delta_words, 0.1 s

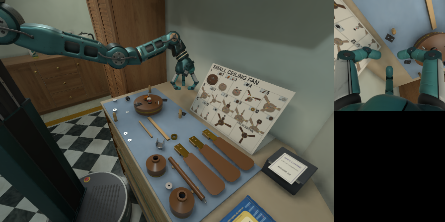R 81 390 750, 0 100 0, -85 0 52, 41, tips 0 -29 136, 25 14 137, -25 14 137. Base. Camera 566, -1 58 81, 100 2 0

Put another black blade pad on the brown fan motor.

R down 4 tipaway 0 close 1t500500500i500500500m500500500 B500500500
